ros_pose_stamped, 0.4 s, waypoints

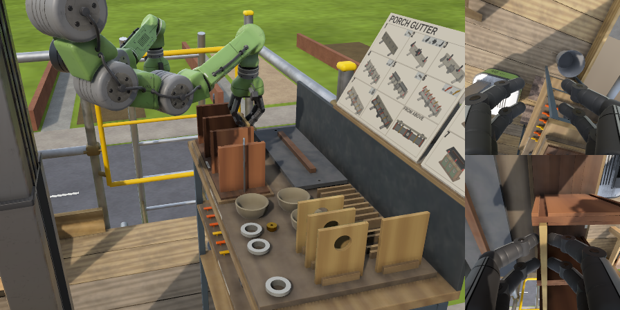R 529 113 171, 0 17 -98, -100 5 1, 8, tips 19 -11 146, 18 13 147, -18 13 147, -18 -11 146. L 331 561 133, 0 0 -100, 97 26 0, 46, tips 18 31 146, 18 -31 147, -18 -31 147, -18 31 147. Base. Camera 123 -1152 685, 25 87 -43, 96 -29 -2
right_pose: {position: {x: 0.5290, y: 0.1129, z: 0.1706}, orientation: {x: -0.687, y: 0.721, z: 0.064, w: 0.059}}
right_gripper: {position: 0.0079}
right_thumb: {thumb_x: 0.0191, thumb_y: -0.0108, thumb_z: 0.1459}
right_index: {index_x: 0.0184, index_y: 0.0131, index_z: 0.1466}
right_middle: {middle_x: -0.0184, middle_y: 0.0128, middle_z: 0.1469}
right_ring: {ring_x: -0.0184, ring_y: -0.0112, ring_z: 0.1458}
left_pose: {position: {x: 0.3309, y: 0.5609, z: 0.1328}, orientation: {x: -0.608, y: -0.794, z: 0.000, w: 0.000}}
left_gripper: {position: 0.0463}
left_thumb: {thumb_x: 0.0184, thumb_y: 0.0312, thumb_z: 0.1463}
left_index: {index_x: 0.0184, index_y: -0.0311, index_z: 0.1468}
left_middle: {middle_x: -0.0184, middle_y: -0.0311, middle_z: 0.1468}
left_ring: {ring_x: -0.0184, ring_y: 0.0305, ring_z: 0.1469}
base: {forward: 0.0000, left: 0.0000, turn_left: 0.000}

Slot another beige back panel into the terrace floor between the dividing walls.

right_pose: {position: {x: 0.5554, y: 0.0391, z: 0.2004}, orientation: {x: -0.588, y: 0.803, z: 0.074, w: 0.057}}
right_gripper: {position: 0.0222}
right_thumb: {thumb_x: 0.0191, thumb_y: -0.0188, thumb_z: 0.1462}
right_index: {index_x: 0.0184, index_y: 0.0201, index_z: 0.1467}
right_middle: {middle_x: -0.0184, middle_y: 0.0197, middle_z: 0.1468}
right_ring: {ring_x: -0.0184, ring_y: -0.0184, ring_z: 0.1462}
left_pose: {position: {x: 0.3303, y: 0.5608, z: 0.1330}, orientation: {x: -0.608, y: -0.794, z: -0.001, w: 0.000}}
left_thumb: {thumb_x: 0.0184, thumb_y: 0.0314, thumb_z: 0.1462}
left_index: {index_x: 0.0184, index_y: -0.0308, index_z: 0.1470}
left_middle: {middle_x: -0.0184, middle_y: -0.0308, middle_z: 0.1470}
left_ring: {ring_x: -0.0184, ring_y: 0.0309, ring_z: 0.1470}
base: {forward: 0.0001, left: 0.0000, turn_left: 0.000}
